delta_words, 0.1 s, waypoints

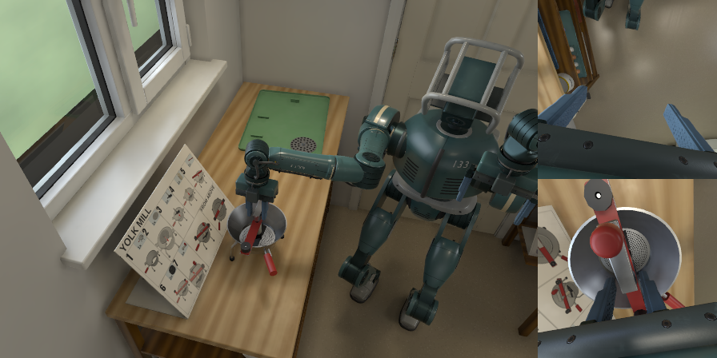R -32 888 781, -1 99 -11, 95 -2 -32, 34. L 484 653 595, 0 100 0, 82 0 -57, 110. Base. Camera 1054, 0 69 72, 100 0 0

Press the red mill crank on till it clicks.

R up 22 tipaway 6 tipright 1 L right 0 B500500500
